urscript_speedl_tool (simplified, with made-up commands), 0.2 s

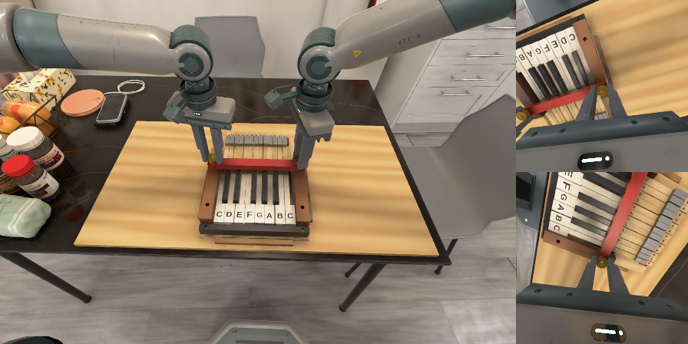R 106 461 410, 0 100 0, -21 0 98, 25. L -114 460 417, 0 100 0, -98 0 21, 25. Base. Head 2 51. Camera 565, 0 78 62, 100 0 0

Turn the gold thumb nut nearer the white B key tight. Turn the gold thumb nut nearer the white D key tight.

right: speedl(in_tool([-0.003, -0.001, 0.000, 0.01, -0.02, -0.02]), a=5)
right: rq_move(135)
left: speedl(in_tool([0.000, 0.000, 0.000, -0.01, -0.04, 0.01]), a=5)
left: rq_move(135)
set_base([0.000, 0.000, 0.00])
set_head([0.00, 0.00])
